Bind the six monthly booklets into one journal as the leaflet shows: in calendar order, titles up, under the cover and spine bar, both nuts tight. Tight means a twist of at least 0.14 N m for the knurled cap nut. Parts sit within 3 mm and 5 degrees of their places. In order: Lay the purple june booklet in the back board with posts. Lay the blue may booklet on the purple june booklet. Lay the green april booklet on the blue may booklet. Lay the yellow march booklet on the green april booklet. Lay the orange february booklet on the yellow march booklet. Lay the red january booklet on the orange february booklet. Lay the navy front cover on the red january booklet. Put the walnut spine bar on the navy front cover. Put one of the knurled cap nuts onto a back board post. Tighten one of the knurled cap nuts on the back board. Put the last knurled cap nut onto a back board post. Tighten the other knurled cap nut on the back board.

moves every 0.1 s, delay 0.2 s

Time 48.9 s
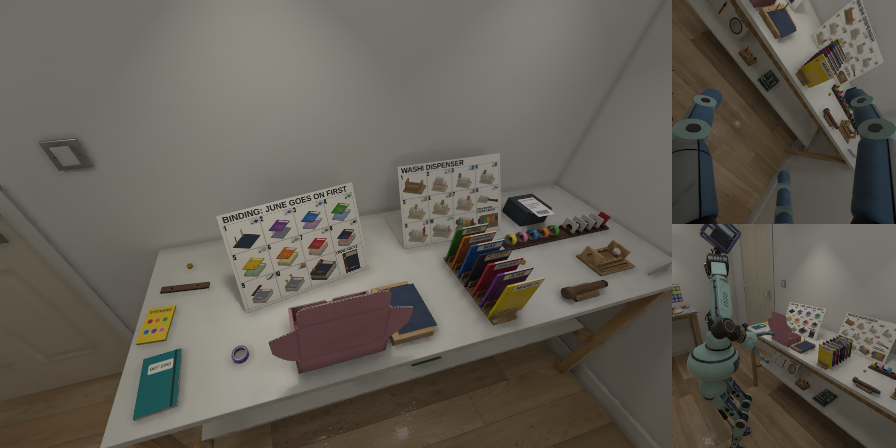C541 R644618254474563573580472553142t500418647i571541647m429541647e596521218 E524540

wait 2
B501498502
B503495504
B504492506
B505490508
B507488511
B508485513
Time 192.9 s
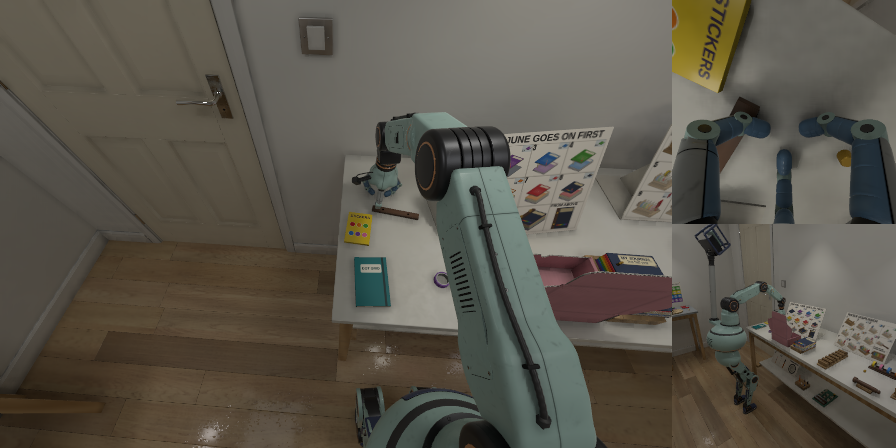C556 R541682397500600500516501599033t500477632i522513632m478513632e548573324 E500556

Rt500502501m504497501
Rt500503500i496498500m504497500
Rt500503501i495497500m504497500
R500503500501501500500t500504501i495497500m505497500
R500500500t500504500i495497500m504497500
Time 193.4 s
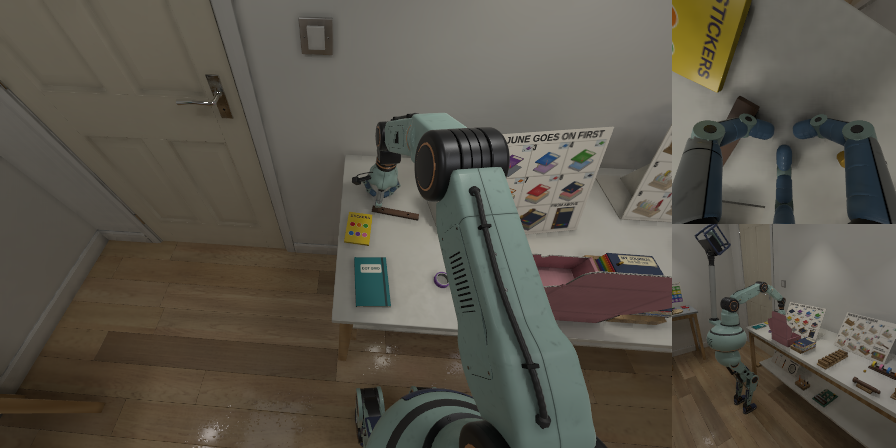C556 R541682397500600499516501599023t500480632i517509633m483510633e549573324 E500556

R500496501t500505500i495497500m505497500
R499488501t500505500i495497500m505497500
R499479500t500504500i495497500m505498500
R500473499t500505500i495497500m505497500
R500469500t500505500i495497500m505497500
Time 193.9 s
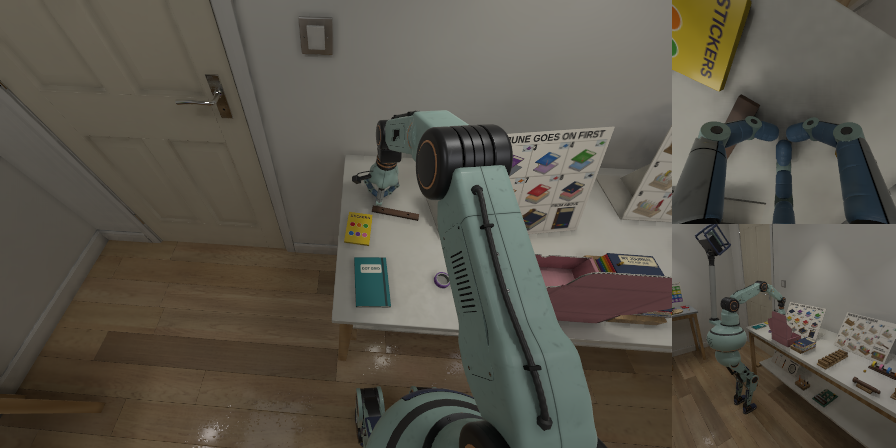C557 R541681397500600500517500599010t500485633i510506633m489506633e549571323 E500556

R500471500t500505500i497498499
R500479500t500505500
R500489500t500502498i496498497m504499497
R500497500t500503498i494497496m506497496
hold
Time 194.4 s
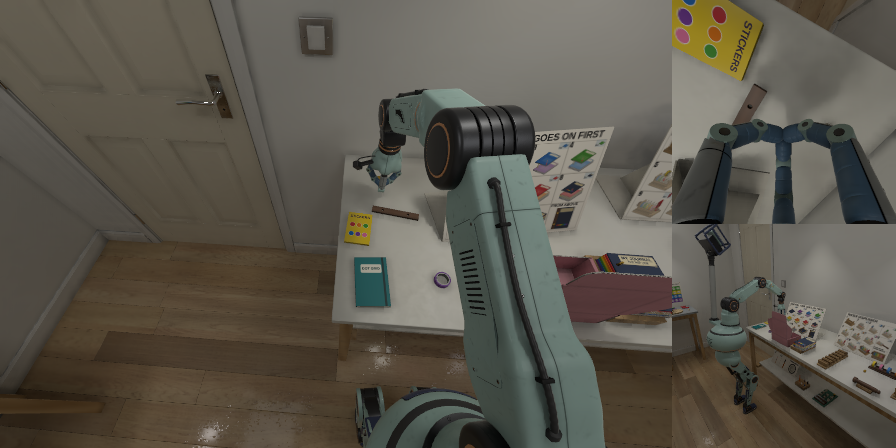C556 R541665397500600500517500599000t500491634i506503635m493503635e549562320 E500556

Rt500503498
R501500500
R503500496501500500500t500498499i500501498m500501498
R506500491502501500500t500488501i510507499m490506499
R511500485503502500500t500482501i517511499m483510499
R514499482504503500500t500483501i516510499m484510499
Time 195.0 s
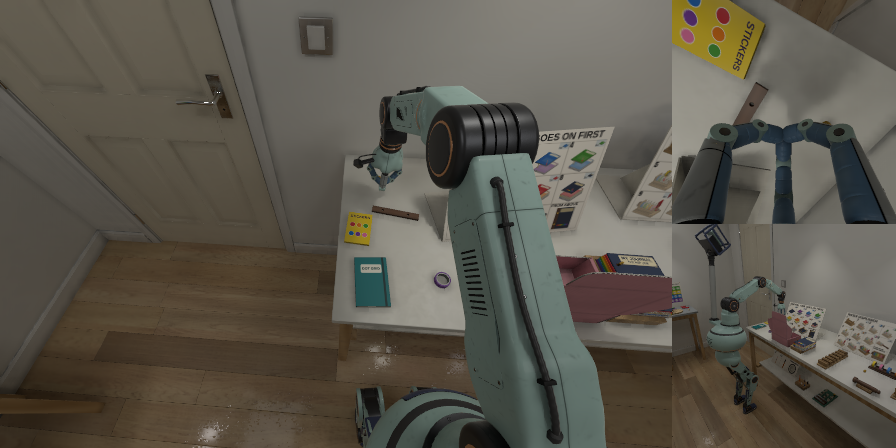C556 R541665396500600501517499599000t500491633i506503634m493503634e549560319 E500556

R515499480505503500500
R515499480504503500500m495503500
R512500484503502500500t500499499
R508500489502502500500
R505500494501501500500
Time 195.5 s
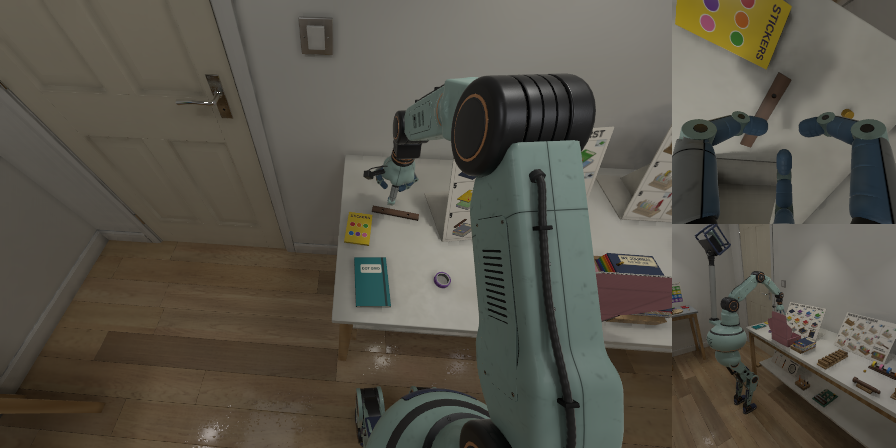C556 R548664387500600508521492597038t500472634i523513632m477514632e553548313 E500556

hold
hold
hold
hold
R503512500496500500500
R506523499492499500500
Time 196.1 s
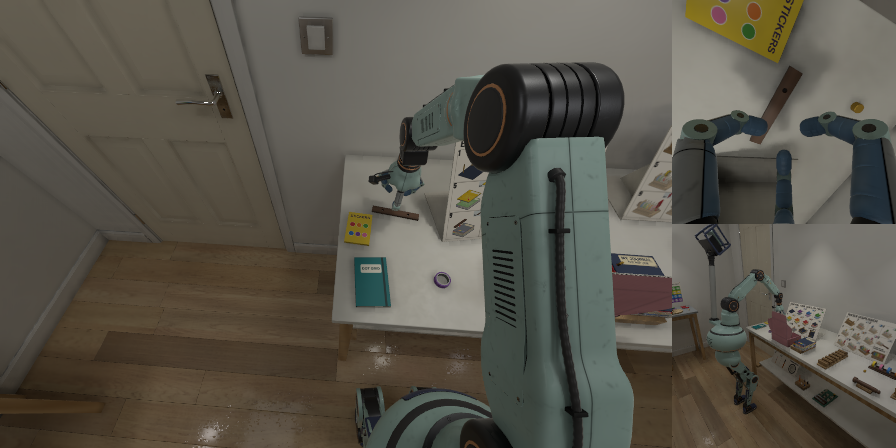C556 R551664384500599511523490597039t500472633i524514632m476514633e554545311 E500556

R506525500492499500500
R504521500495500500500
R502518499
R501516499
R500514500
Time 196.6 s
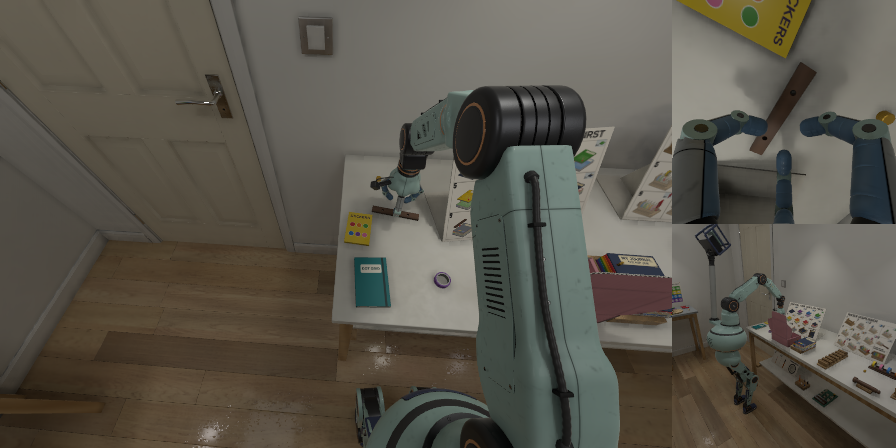C557 R553674383500600500522500598039t500472633i524514632m476514633e555555317 E500556

R500512501
R500510500
R500508500t500507500i496498500m504497500
R500505500500499500500
Rm504497500
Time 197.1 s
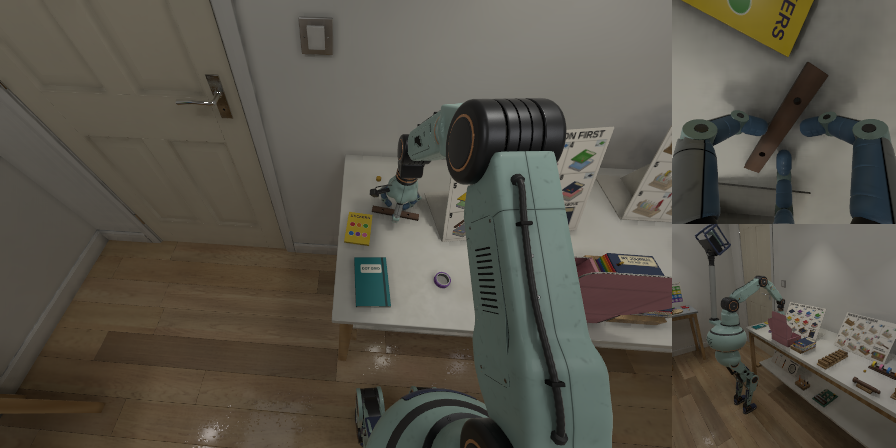C556 R553681383500600500522500598039t500472633i524514632m476514633e555559319 E500556

Rt500499499i496497500m501500500
Rt500498499i496497500
Ri496497500
Ri500499500m501499500
Rt500503499i499499498m504498498
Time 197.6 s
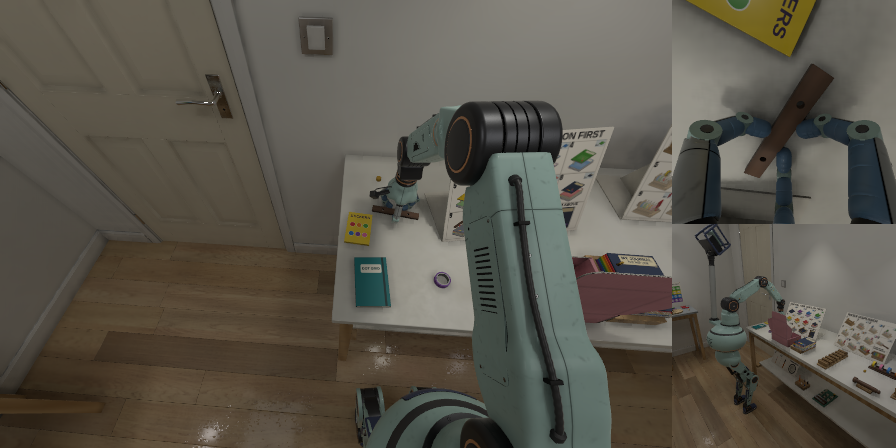C556 R553683383500600500521500598031t500475633i519511633m479512633e555560320 E500556

R500499500t500506498i496497497m506496497
R500497500t500507497i494496496m507495496
R500493500m505496497
R500486500t500506497i495495497m504496498
R500479500t500506498i495495497m504496497
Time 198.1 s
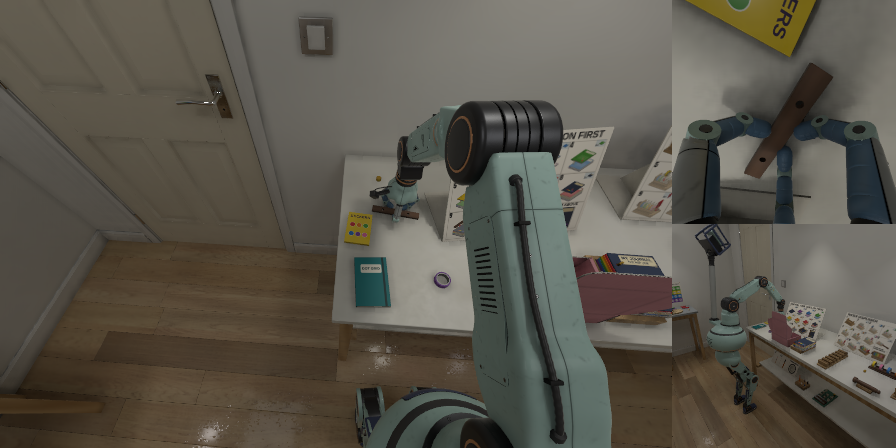C556 R553682383500600500521500598026t500476632i516511632m483511631e555560319 E500556

R500473500
R500470500
R500472500
R500479500
R500488500
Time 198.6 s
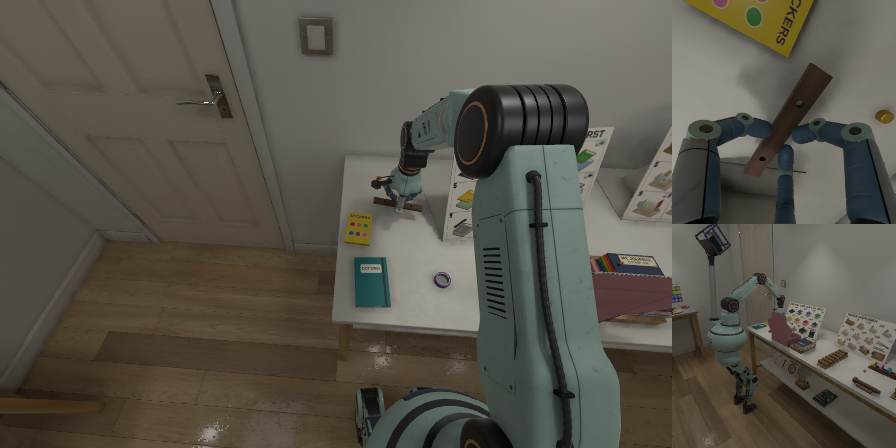C556 R553670383500600500521500598022t500477633i513510631m486510630e555552315 E500556

hold
hold
hold
R502484496501502500500
R504467492502503500500
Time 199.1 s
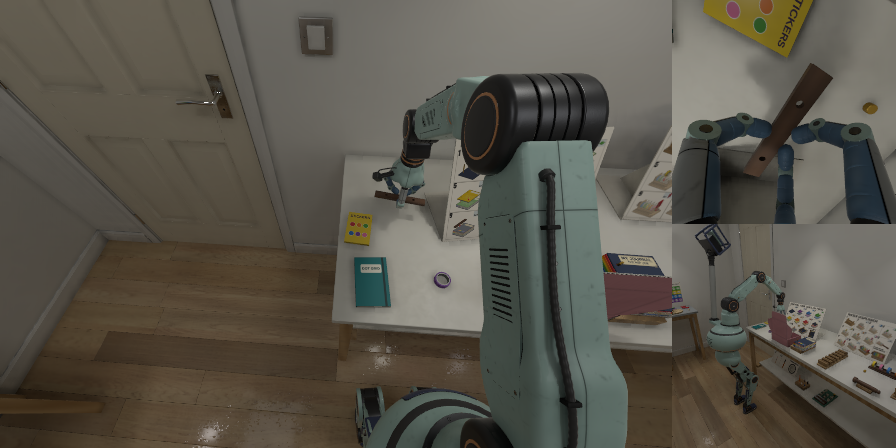C556 R553664383500600500521500598022t500477633i513510631m486510630e555549314 E500556

R509453487505504500500
R515447483507506500500
R520445480508508500500t500506497i498495498m501496499
R525447479509508499500
R530451477510509499500
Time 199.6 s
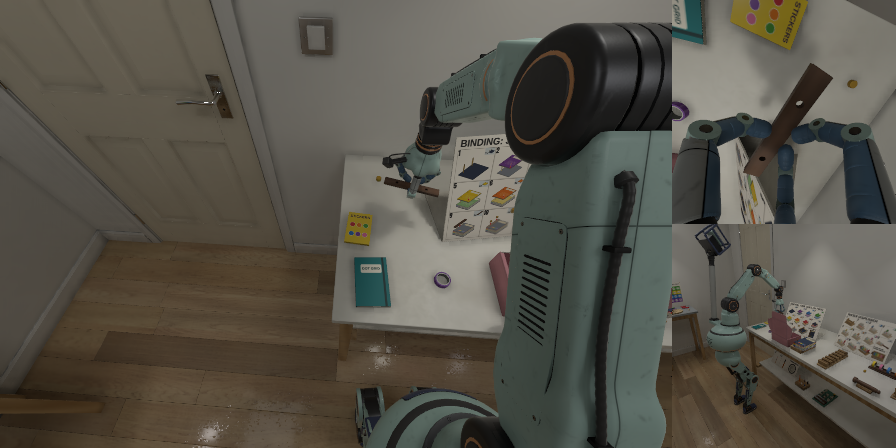C556 R558643377500600509529491595022t500477633i513510631m486510630e557534302 E500556

R532455476511510499500
R536459476511511499500
R540462475511512499500
R543467474510512498500
R546472474509513497500
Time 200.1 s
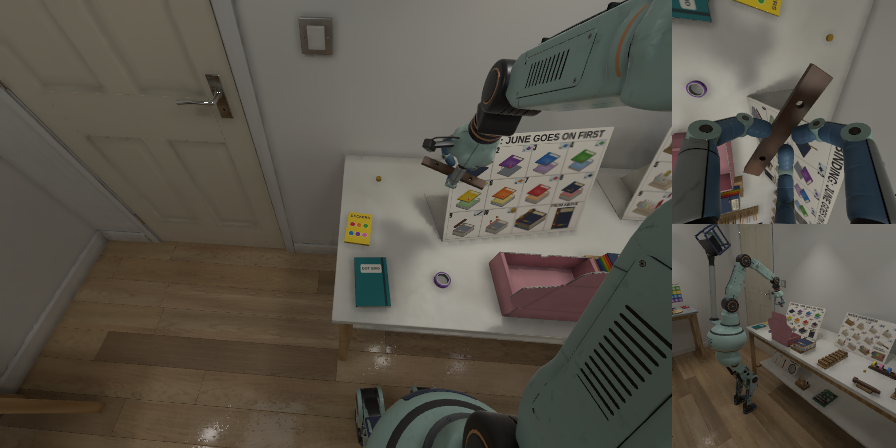C556 R576617365505595530546471584022t500477633i513510631m486510630e561514275 E500556

R549476474508514497500
R551479474508514498500
R552484474506514498500
R553488474504515497500
R556492475502516498500
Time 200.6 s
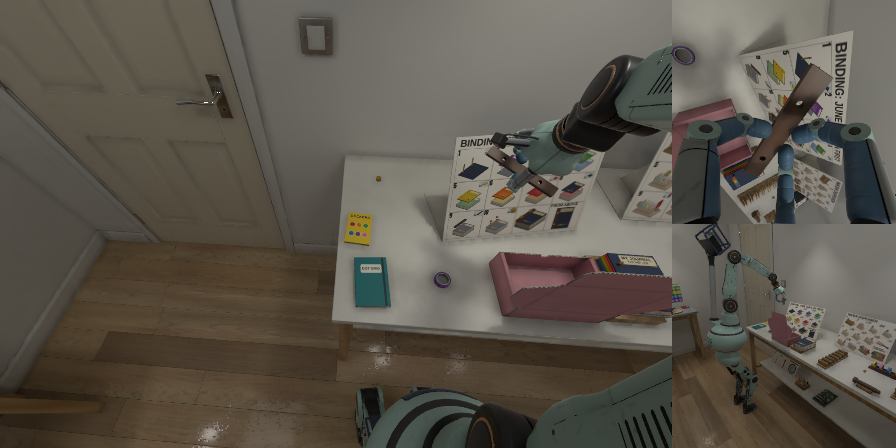C556 R603603351517589543564457564022t500477633i513510631m486510630e561507254 E500556

R557496476501515499500
R557502477500515500500
R559506477498516501500
R558511478496516502500
R558515479496516504500i499494497m501495499
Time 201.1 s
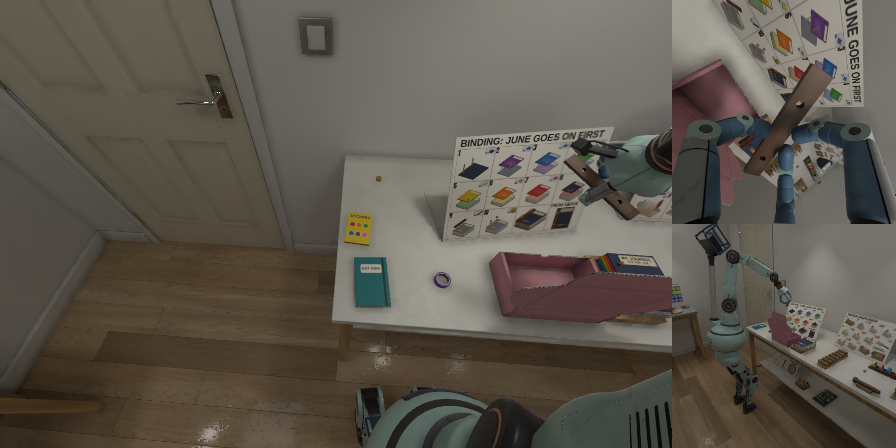C556 R633600337529587540578454542022t500477633i513510631m486510630e563507252 E500556

R555520482495515505500
R554526483494515507500
R552531485494514508500i498496498m502496498
R549535488494513508500
R545541490493513509500
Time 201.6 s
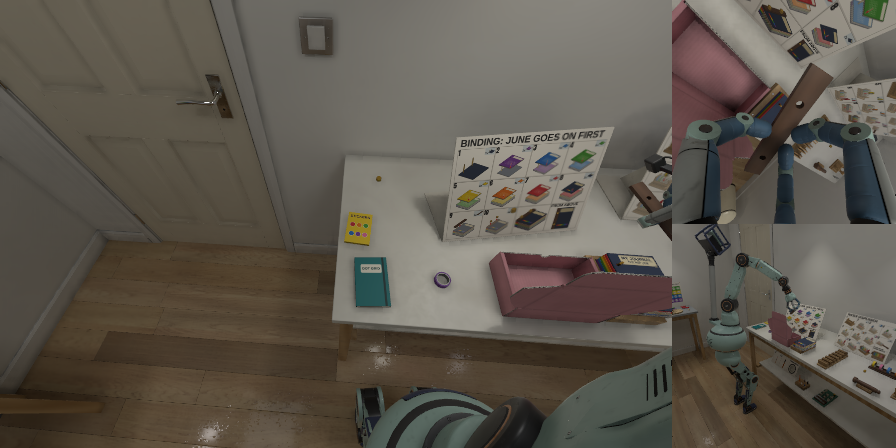C556 R664611326528593523592467521022t500476633i513510631m486510631e580513264 E500556

R541546492493512510500
R535550495494511509500
R529554499495510508500
R523556502496508506500
R517556504497507505500
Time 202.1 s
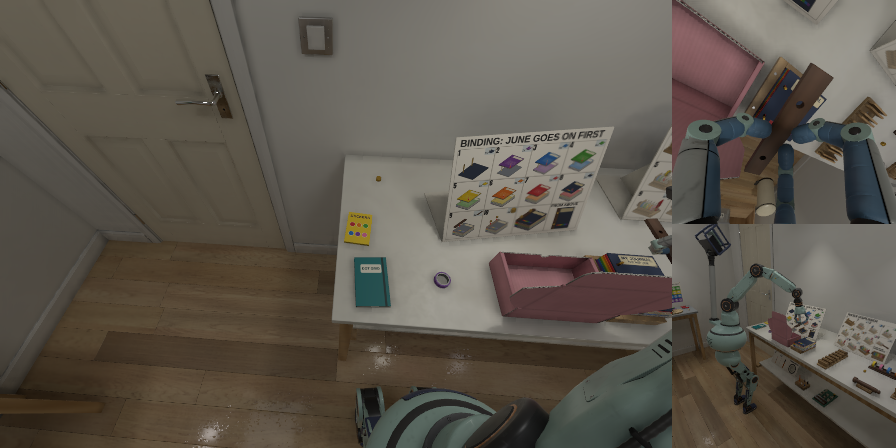C556 R685635321514599506599486502022t500477633i513510631m486510631e607531276 E500556

R510543504498504503500
R505528503499502501500
R501513502
hold
hold
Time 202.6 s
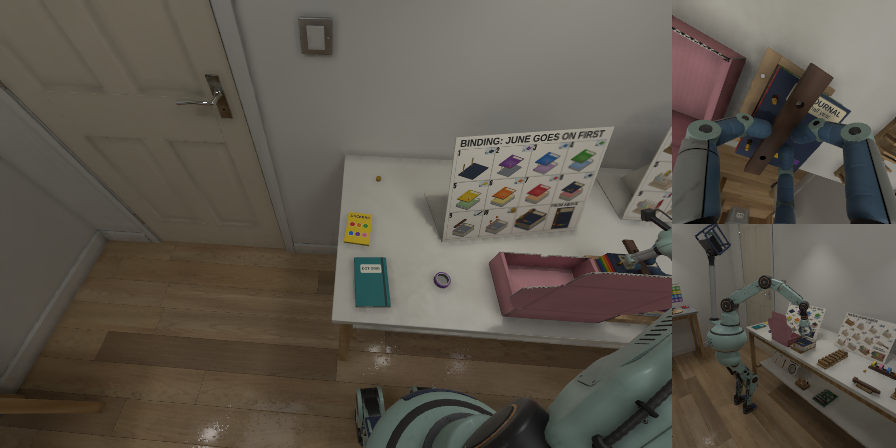C556 R692658322507600500600493494022t500477633i513510631m486510631e622552284 E500556

hold
hold
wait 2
R495502495498501499500
R490504490496501498500
R490504490497500498500
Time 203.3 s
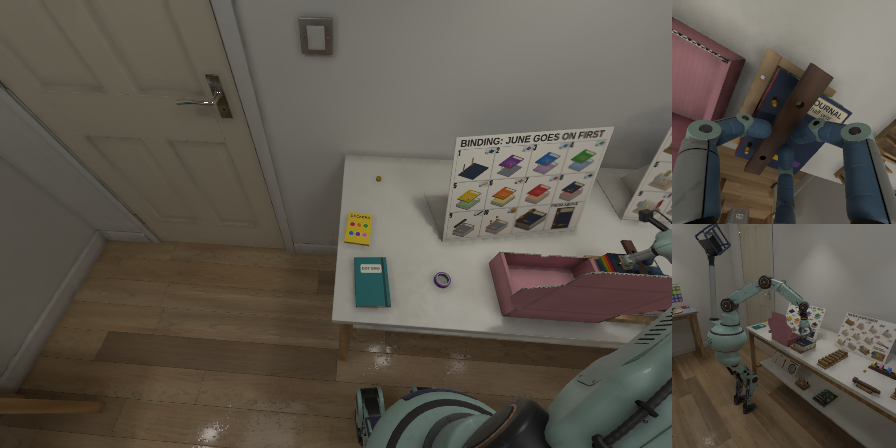C556 R692658322507600501600493494022t500477633i513510631m487510631e622552284 E500556

R491504492
R495504495
R499504499
R500503500
R500502501
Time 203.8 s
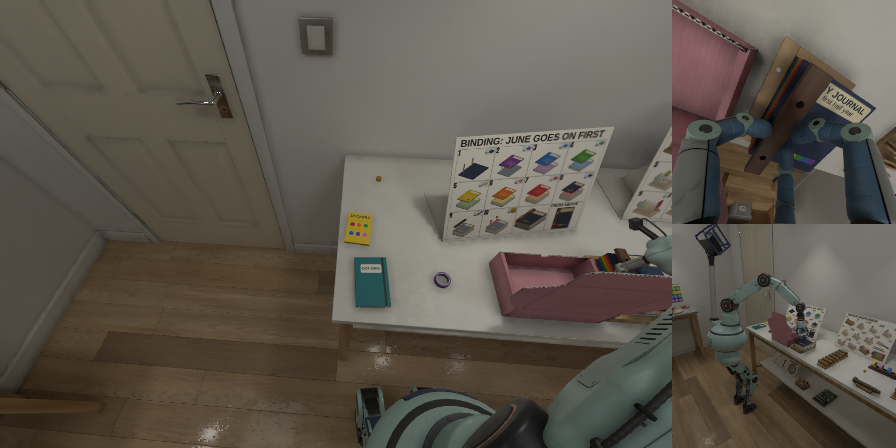C556 R688661318510599497599490494022t500477633i513510631m487510631e620548284 E500556

R499501500
R500501499
R501503499
R501506500
R500505500
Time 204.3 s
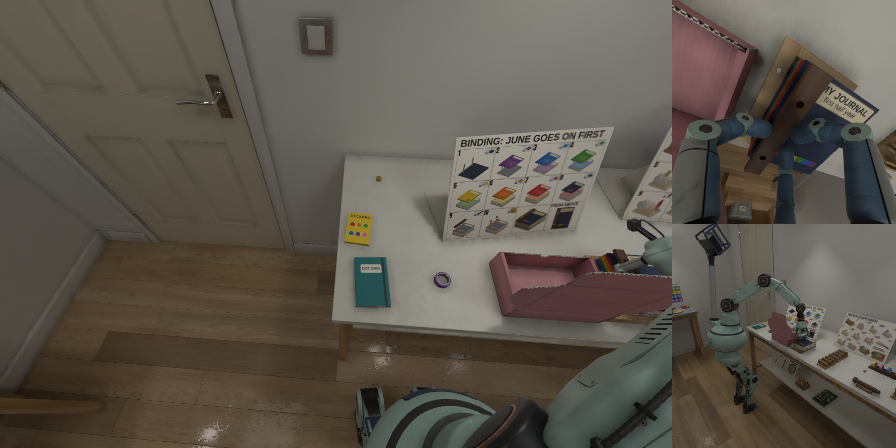C556 R688662318510599497599490494022t500477633i513510631m487510631e620549284 E500556

R499503500
R499505500
R500508500
hold
hold
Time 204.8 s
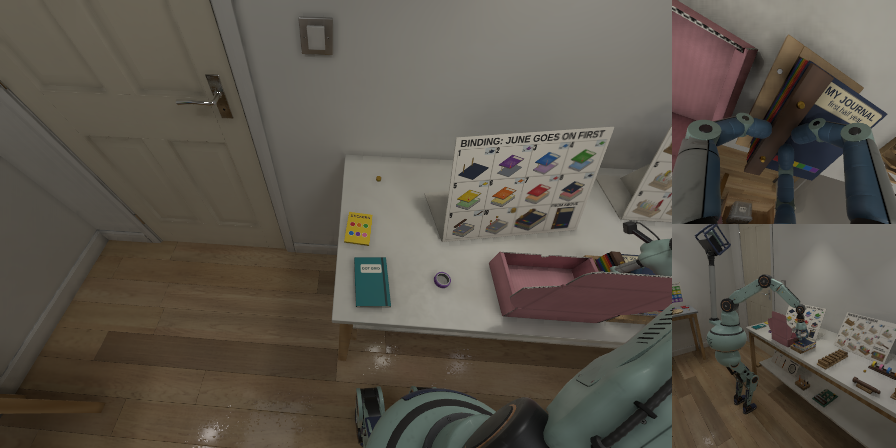C556 R687665318510599497599490494022t500477632i513511631m487510631e621550284 E500556

hold
Rt500504498i498497498m501497498
R500499500t500501499i499499499m500499499
R500496500t500499500i501501500m499501500
R500492500t500497500i503502500m497502500
R500487500t500495500i505503500m495503500
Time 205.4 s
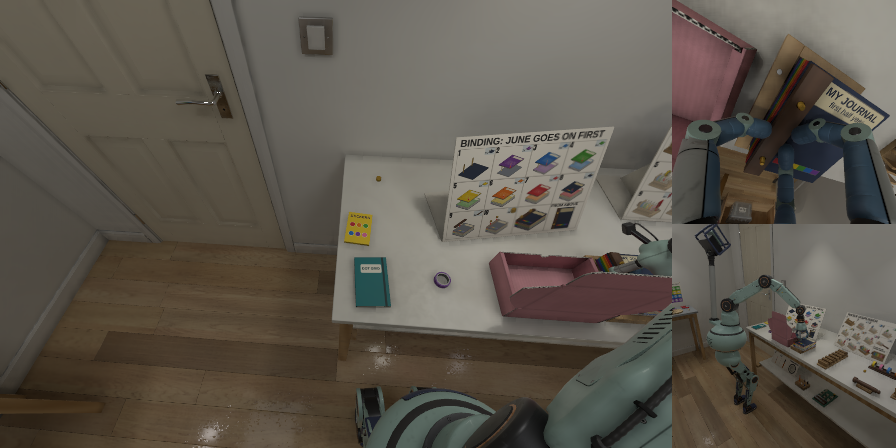C556 R687665318510599497599490494022t500476632i512511631m486511631e621551284 E500556

R500482500t500499500i505501501m496501501
R498475499500498499500t500502500i505500501m496500501
R495467497501495499500
R489455497502491498500i502499501m498499501
R483447499503487496500t500501500
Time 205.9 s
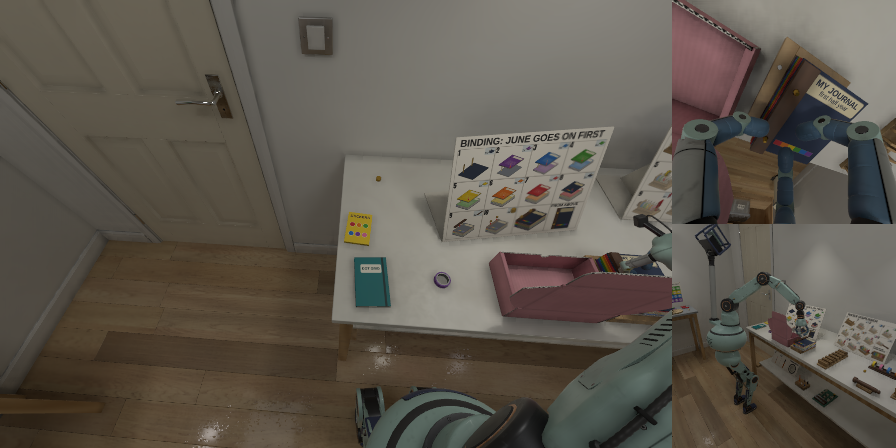C556 R687655317511599497599489496030t500475632i518512632m482512631e618546283 E500556

R477447503504484495500i501500501m499500501
R473450506505483495500
R468453509505481494500
R464458513505479493500
R460463516505478493500
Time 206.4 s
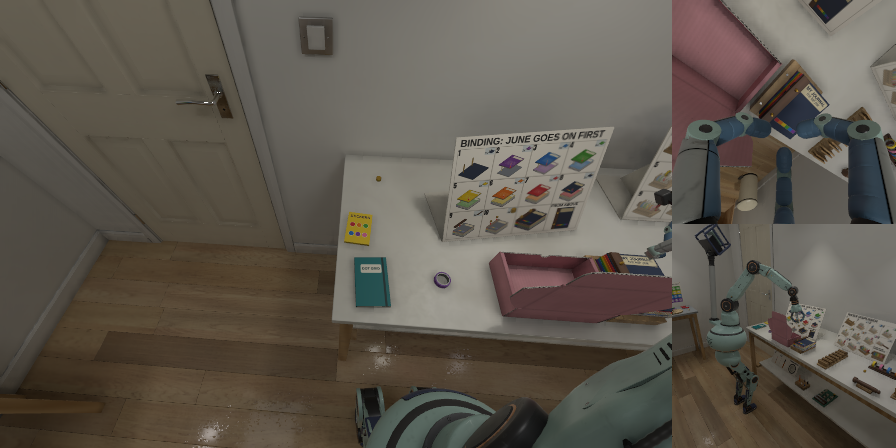C556 R676627319519598509595480522031t500476632i520512633m480512632e601526274 E500556

R458467517504477493500
R456471519504476493500
R455476522504476493500
R453480524504476493500
R453484524503476494500
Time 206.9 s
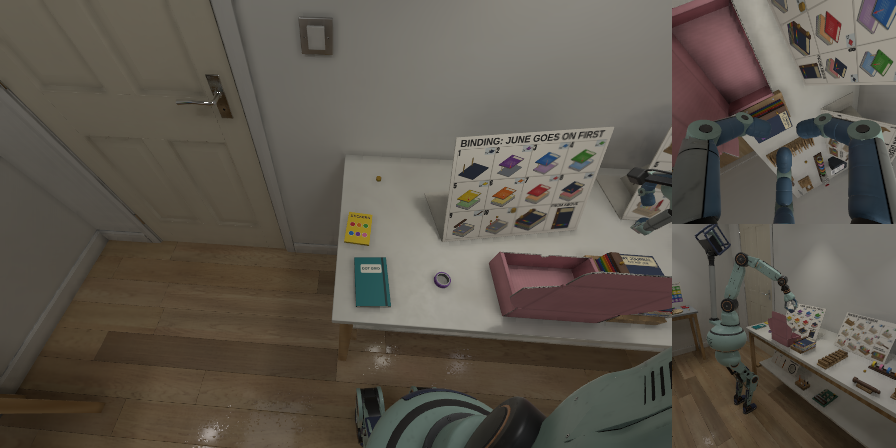C556 R653608329525593527573463558031t500476632i520512633m480512632e578512263 E500556

R453488525503476494500
R451491527502475493500
R450494529502475493500
R451497529502476494500
R451501529501476494500
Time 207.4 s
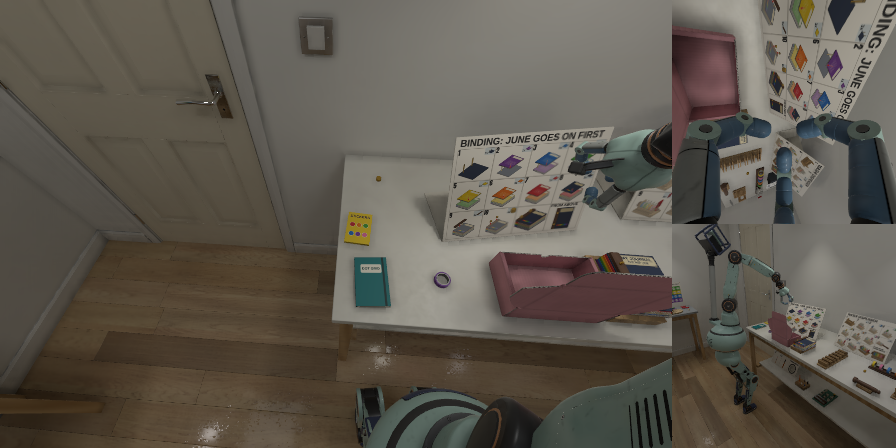C556 R626601343521588543534452581031t500476632i520512633m480512632e565508255 E500556

R451504530501476494500
R452507531500476493500
R452510531500476493500
R452514532500477493500
R453517532499477493500
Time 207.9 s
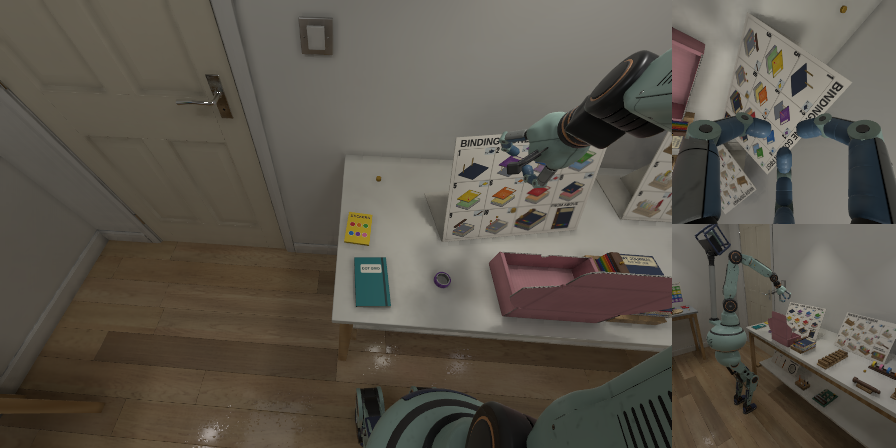C556 R602602358513586550494450586031t500476632i520512633m480512632e562508256 E500556

R454521532498478493500
R456525532498479493500
R457529531498479492500
R460531530498480492500
R461535530497480493500
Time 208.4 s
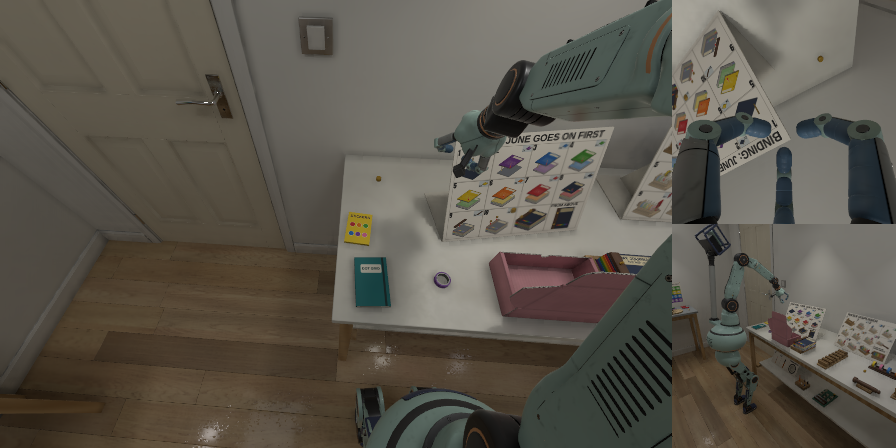C556 R574613377503586551448458574031t500476632i520512633m480512632e561512270 E500556

R463539530497481493500
R468543528497483493500
R471546526497484494500
R475548524497485495500
R479552523498487495500
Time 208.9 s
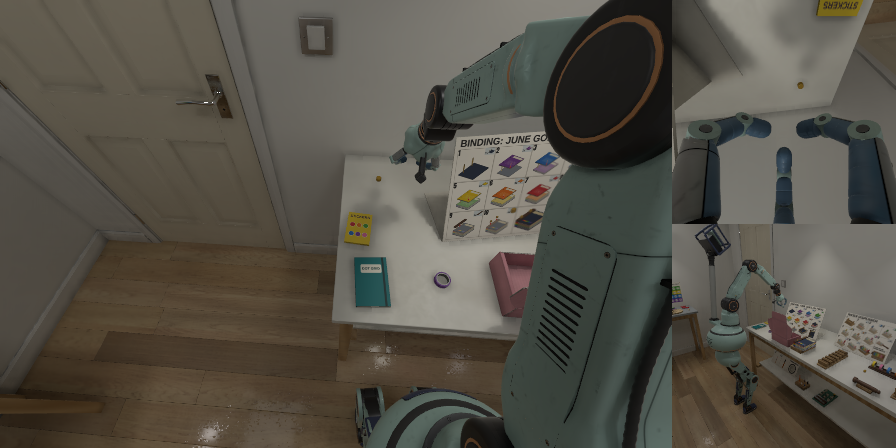C556 R554634392498589545420472553031t500476632i520512633m480512632e557525291 E500556

R483556521498489495500
R487554517499490496500
R493542511500493497500
R498528507500497498500
R500513503
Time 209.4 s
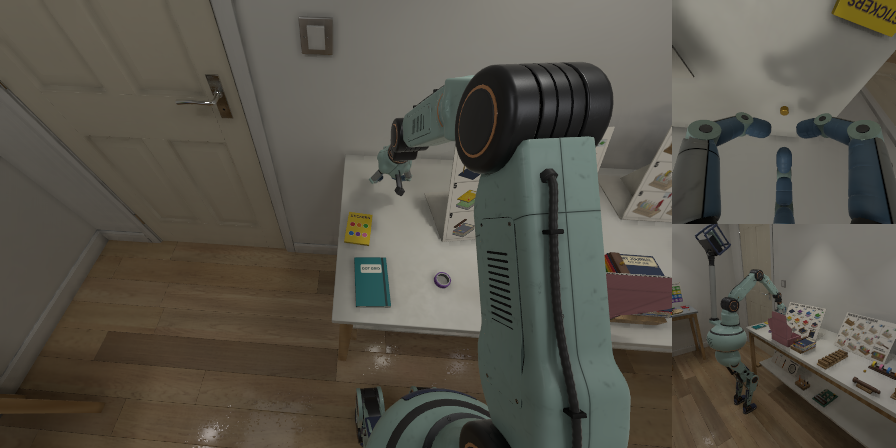C556 R543662403497591540408482534031t500476632i520512633m480512632e552545311 E500556

hold
hold
hold
B501500500
B509500500
B521501500
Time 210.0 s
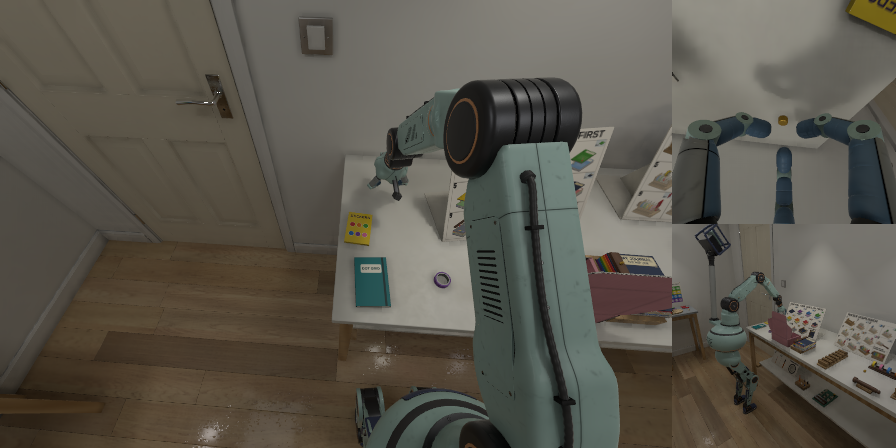C556 R543667404497591540407483533031t500476632i520512633m480512632e551551314 E500556

B528501500
B524500500
hold
hold
hold
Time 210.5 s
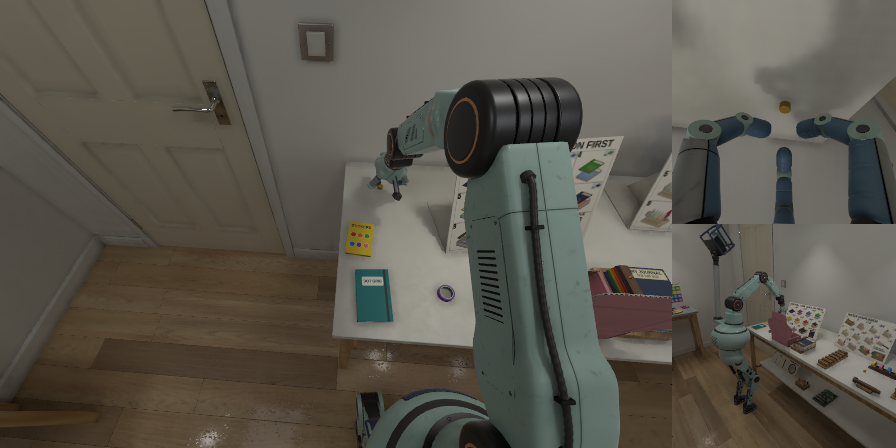C557 R543667403497592540407483533031t500476632i520512633m480512632e551551313 E500556

hold
hold
hold
hold
R499508505489500499500t500502500i499499500m501499500
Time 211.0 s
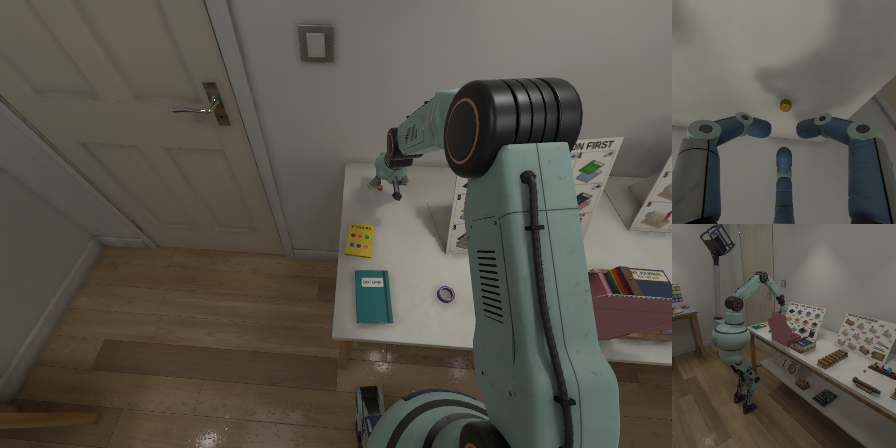C557 R543667404497591540407483533031t500476632i520512633m480512632e551551314 E500556

R498517511477499499500t500502499i497498499m502498499
R497519512476499499500t500501500i500499500m500499500
R497516510479499499500t500502499i497498498m503498498
R498515506484499499500t500500501i501500500m500500501
R499518502491500499500
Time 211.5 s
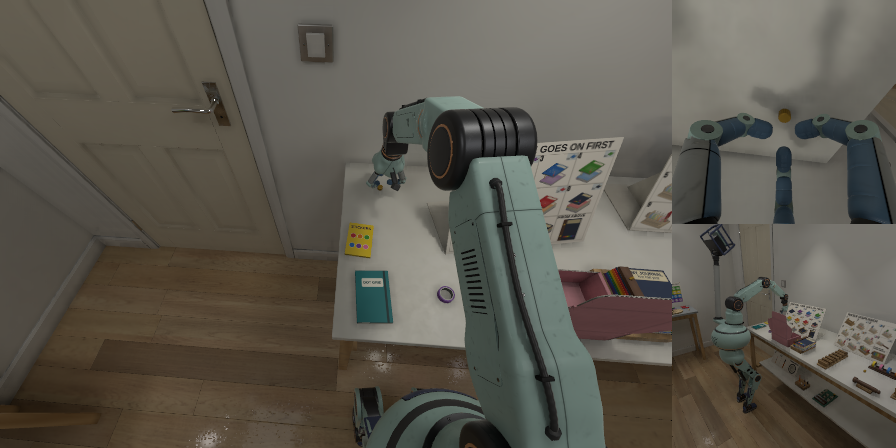C557 R543673407499599516407493536028t500478632i518511632m481511632e550567322 E500556

R500520501i501501501m499501501
R500515500
R500509500t500505500i496498501m505498500
R500504500500498500500i496498500m504498500
R500501500500497500500t500505500i496498500m504498500
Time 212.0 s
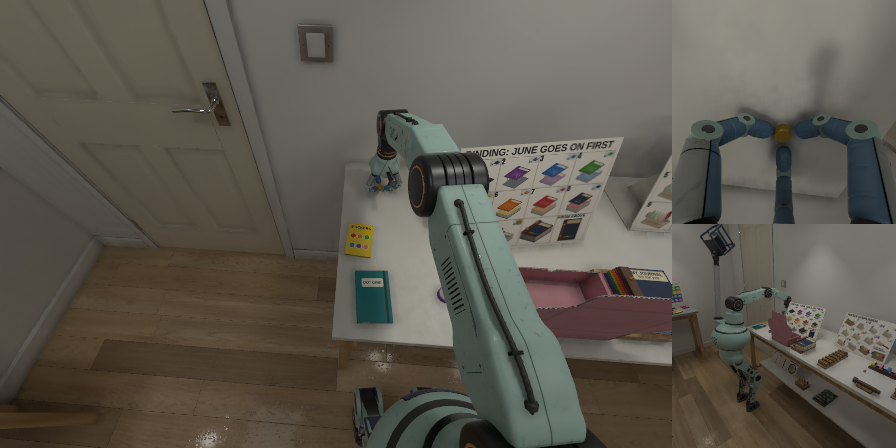C556 R542682408500600500407500536028t500478633i519511632m481511633e549588327 E500556

R500500500500496500500t500504500i495497500m504497500
R500500500500496500500t500504500m504497500
R500500500500497500500t500504500i496497500m504497500
R500500500500497500500t500500499i499499499m501500499
R500497500t500501498i496498497m504498497
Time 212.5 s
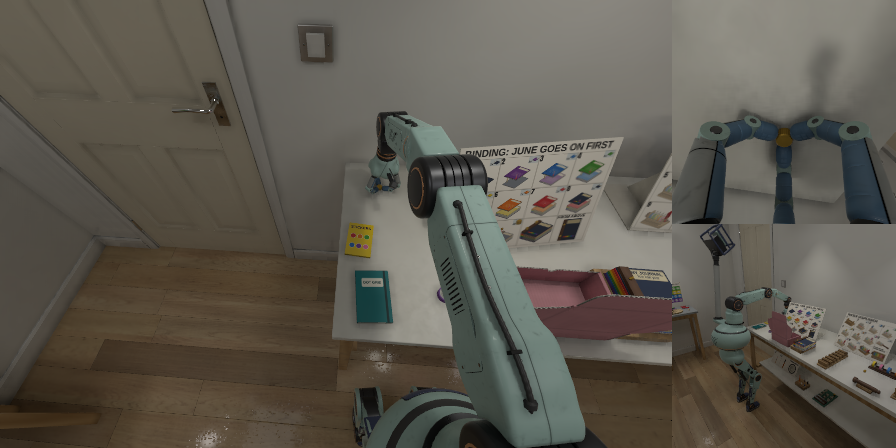C556 R542683408500600500405500531015t500484633i514508633m486508633e549589327 E500556

R500492500t500504497i493496495m506497495
R500484500t500505497i492496495m507496495
R500478500t500505497i493496495
R500477500
R500482500
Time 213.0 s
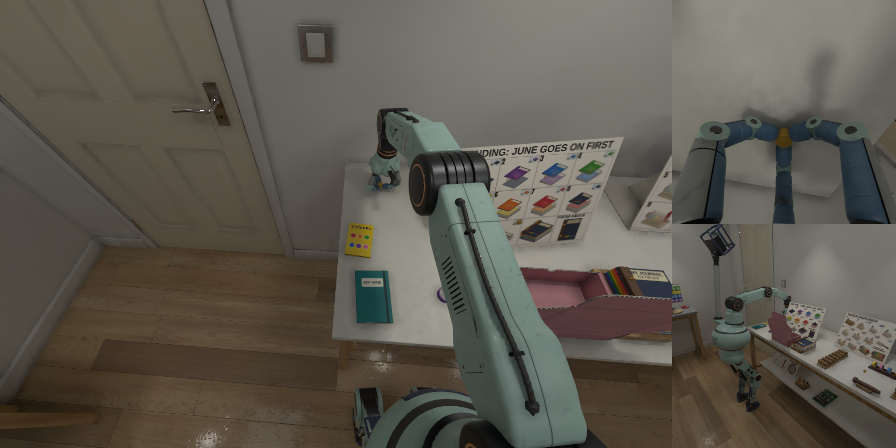C556 R542679408500600500404500528013t500485632i512507632m488507632e549586327 E500556

R500490500i494496496
hold
hold
R502485499501500500500
R504468497502499500500
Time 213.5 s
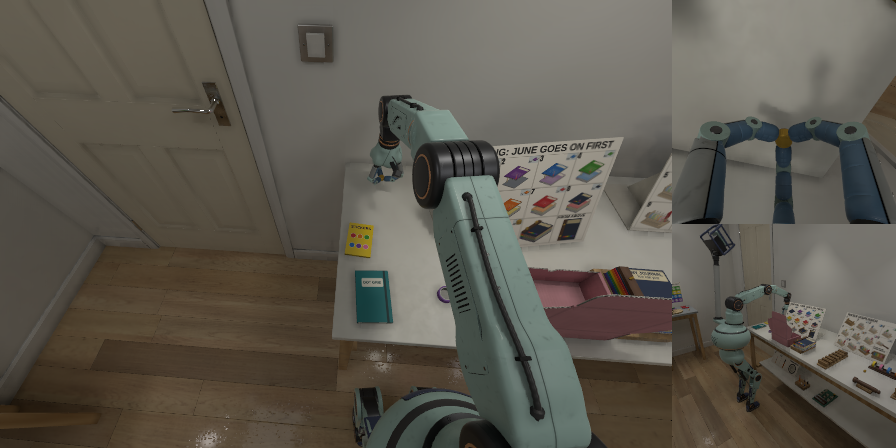C556 R542671408500600500404500528013t500485632i512507632m488507632e549580326 E500556

R509452494504498500500
R513446491506498501500
R517443488507498500500
R521447485508498500500
R525448483509497499500
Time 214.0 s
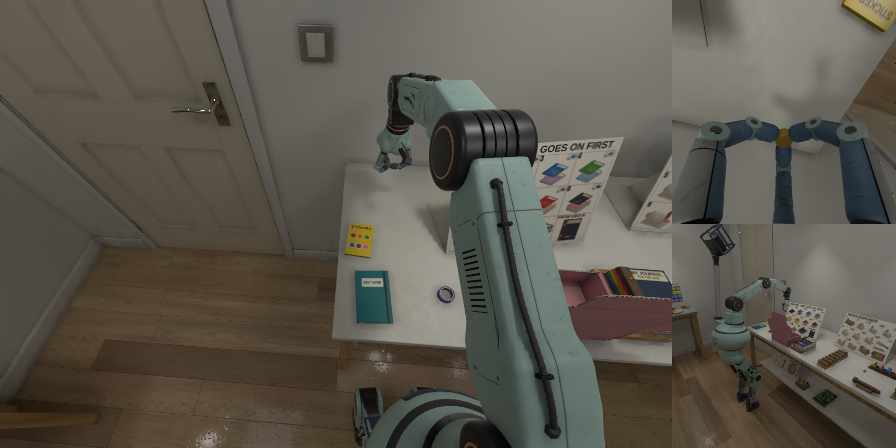C556 R546653406499600506403498526013t500485632i512507632m488507632e552561320 E500556

R529451481510497498500
R532456479510497498500
R535459478510497497500
R538463476510496496500
R541466473509496495500
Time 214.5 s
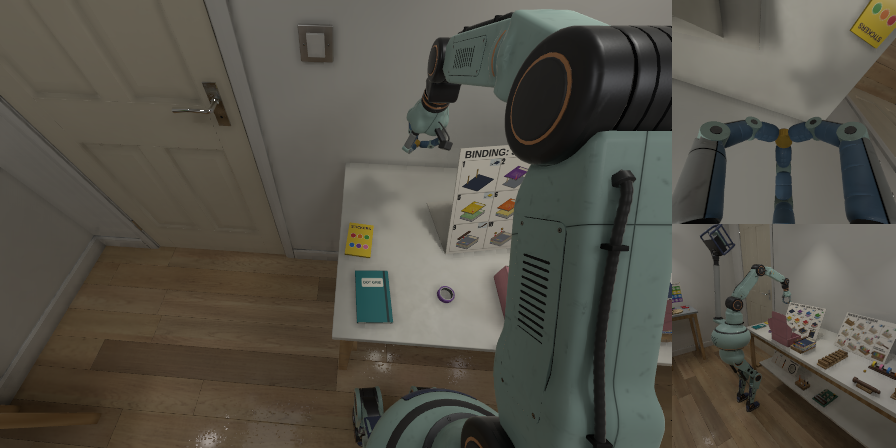C556 R559627398500597523402495521013t500485632i512507632m488507632e558532300 E500556

R543470471508497494500
R545473471508497493500
R546477471506497492500
R547481470504497492500
R550485469502497492500
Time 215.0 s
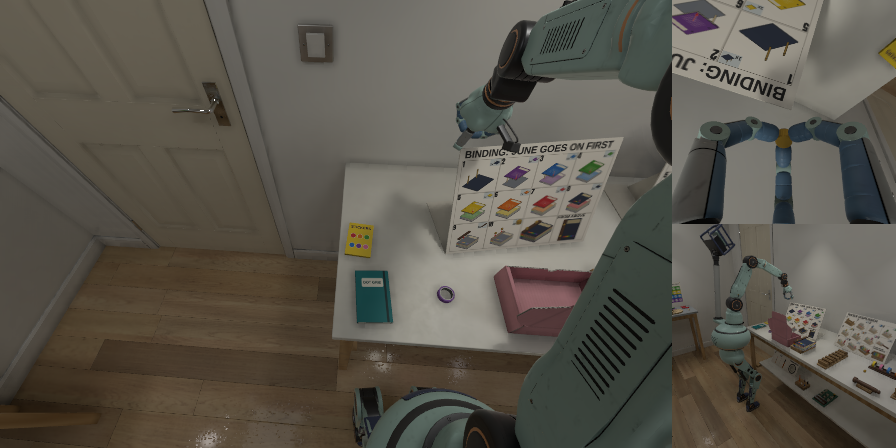C556 R583607382507591542401502512013t500485632i512507632m488507632e564516278 E500556

R550488469501497491500
R549492469499497491500
R550496468497498491500
R551499469496498492500
R552503469494497493500
